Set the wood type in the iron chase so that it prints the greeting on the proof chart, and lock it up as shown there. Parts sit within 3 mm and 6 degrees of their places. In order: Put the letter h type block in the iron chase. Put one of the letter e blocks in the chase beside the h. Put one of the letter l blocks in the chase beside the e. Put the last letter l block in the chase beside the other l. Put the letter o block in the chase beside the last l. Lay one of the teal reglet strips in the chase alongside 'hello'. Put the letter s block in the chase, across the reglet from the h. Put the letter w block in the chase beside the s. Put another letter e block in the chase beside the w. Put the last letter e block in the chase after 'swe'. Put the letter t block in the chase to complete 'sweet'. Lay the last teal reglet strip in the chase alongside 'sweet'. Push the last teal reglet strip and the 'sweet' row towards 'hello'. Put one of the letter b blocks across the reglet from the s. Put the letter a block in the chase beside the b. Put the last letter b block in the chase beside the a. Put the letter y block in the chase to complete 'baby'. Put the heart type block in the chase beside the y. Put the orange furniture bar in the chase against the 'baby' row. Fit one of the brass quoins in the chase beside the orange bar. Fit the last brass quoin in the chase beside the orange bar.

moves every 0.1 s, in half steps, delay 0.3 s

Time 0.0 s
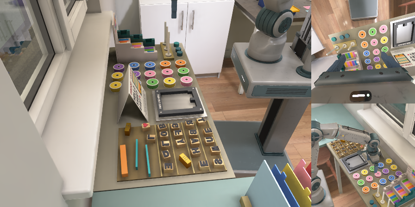C541 R517593507501600500496500400110e598505488

hold
B497500506
B490500521
B483499539
R503498497 B479499548
B481499541
B489500522
B500500510
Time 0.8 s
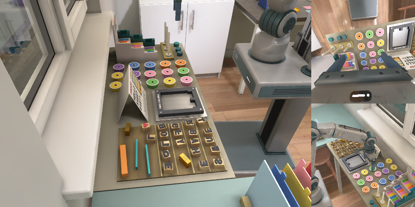C541 R523593495501600500505500400110e604505485

R497502503 B509500514
B517500531
R500500497 B523501550
B529502562
B533502570
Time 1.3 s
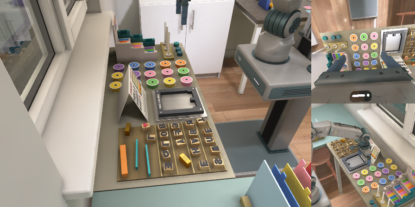C541 R522593486501600500513500401110e604505482

B535502573
B535502574
B534502572
B531502566
B526502556
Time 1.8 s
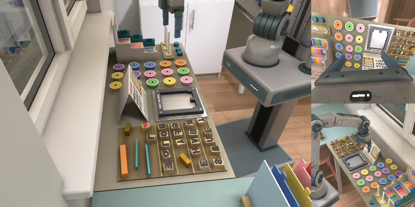C541 R512593456501600500534500406110e594505472

B520501542
B513501525
B505501510
R501498504
R501498504
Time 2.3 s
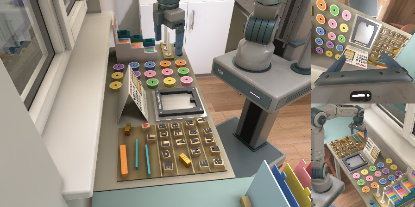C541 R509593427501600500553500415110e585505458

hold
hold
hold
hold
R500504500 B500500500
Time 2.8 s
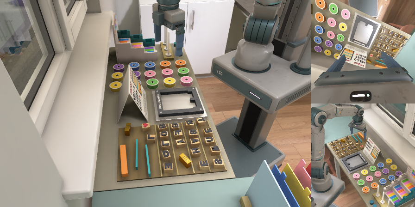C541 R509593426501600500554500416110e585505457

R500518500e500518500
R500536500e500536500
R500546500e500546500
R500546500e500544500
R500540500e500542502
R500526500e502532501
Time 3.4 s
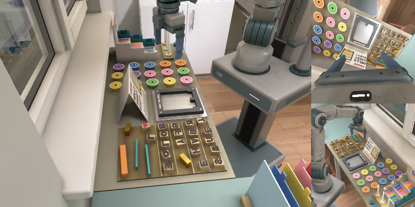C541 R509598426501600500554500416110e585511457

hold
hold
hold
hold
hold
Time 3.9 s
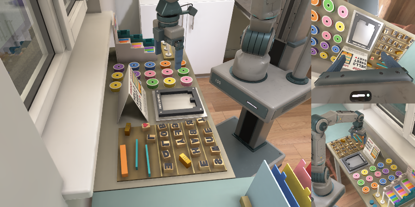C541 R509605426501600500554500416110e585518457

E494500
E474499
E443497
E409496
E380494
E361494
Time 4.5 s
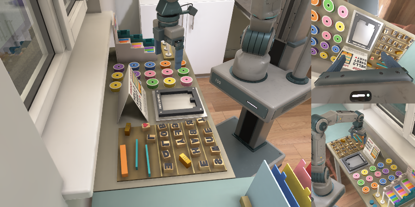C541 R509605426501600500554500416110e585517457

E355493
E364494
E385494
E417496
hold
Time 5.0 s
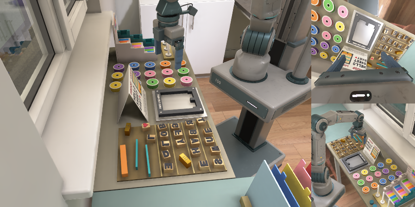C541 R509605426501600500554500416110e585517457

hold
hold
hold
hold
hold
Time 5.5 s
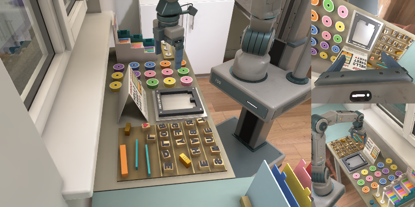C541 R509605426501600500554500416110e585517457

hold
R503506490500494500460
R509516477500488500460
R517530457500476500460
R522544438500464500465
R527554420500454500500
R532562409500448500500
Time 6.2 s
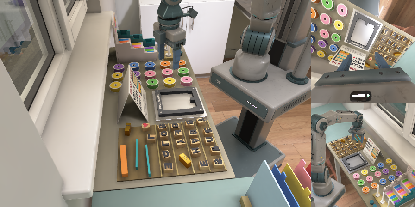C541 R510607423501600500559500419070e585518456

R533564406499444502500
R533566406499444502500
R533564406498446499500
R533564406498446499500
R535564406499444502500
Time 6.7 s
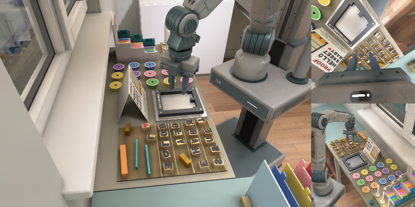C541 R518623401500600501588500453035e582521445

R535564408499446502500
R531558415500452500500
R525550428500458500500e492534448
R519536449498470499500
R513522470498482499500
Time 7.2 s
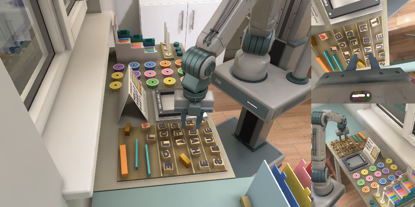C541 R527641375500600501600500504035e576531427

R504508487500492500500
hold
hold
hold
hold
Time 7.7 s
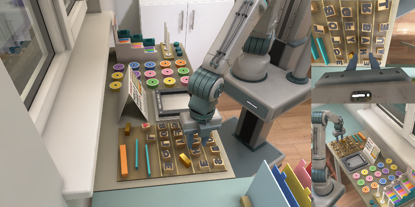C541 R530646367500600501598500520035e575535421

hold
R499524504
R500548506
R501548504
R499528502
R500512500498500499500
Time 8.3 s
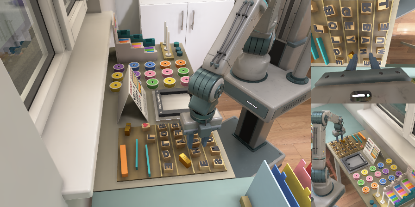C541 R530649368500600500598500520035e574537419

R500506500
hold
hold
R500500500500500500485
R500498500
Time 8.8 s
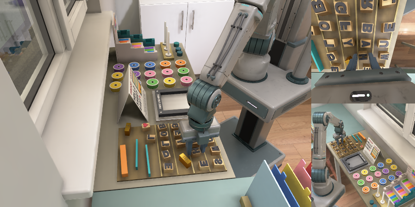C541 R530655368501600500598499520035e573538418

hold
hold
R500496500500500500492
R500482500
R499468502
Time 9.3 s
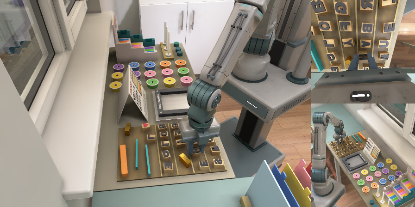C541 R530655368501600500598499520027e573538418

R495460511
R491464524
R485474546500502500500
R479486567
R471492585500504500500
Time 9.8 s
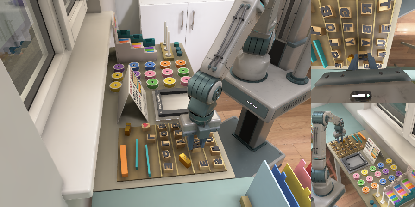C541 R530649369500600500598500520027e574536421

R468492597
R469494601502504501500e496478545
R468496603502504499500e497482541
R469498601502504501500
R466498603500504500500
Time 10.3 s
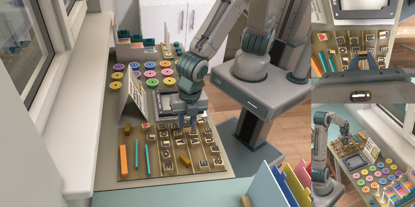C541 R523645389500600499598500517027e573529432

R466498603500504500500
R467500601500504500500
R469502601502504501500
R469502599
R472502592502502501500
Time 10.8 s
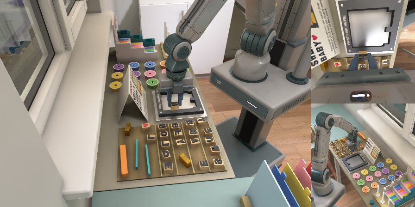C541 R515645416500600500599500514027e571525443

R476504578500504500500
R482504557
R488504536
R496502515
hold
